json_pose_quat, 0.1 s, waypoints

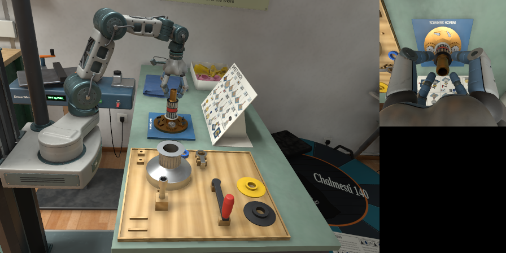R 456 354 1029, 1 0 -100, 70 71 1, 60, tips 0 -39 157, 40 0 158, 0 39 157, -40 0 158. Base. Camera 374 -851 1550, 13 86 -50, 99 -9 10
{"arm": {"position": [0.456, 0.354, 1.029], "rotation": [0.002, 0.380, 0.925, 0.002], "gripper": 0.060, "thumb": [0.000, -0.039, 0.157], "index": [0.040, 0.000, 0.158], "middle": [0.000, 0.039, 0.157], "ring": [-0.040, 0.000, 0.158]}, "base": [0.000, 0.000, 0.000]}

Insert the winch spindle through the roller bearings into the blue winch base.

{"arm": {"position": [0.456, 0.342, 1.069], "rotation": [0.001, 0.380, 0.925, 0.001], "gripper": 0.050, "thumb": [0.000, -0.034, 0.157], "index": [0.034, 0.000, 0.158], "middle": [0.000, 0.034, 0.157], "ring": [-0.034, 0.000, 0.158]}}
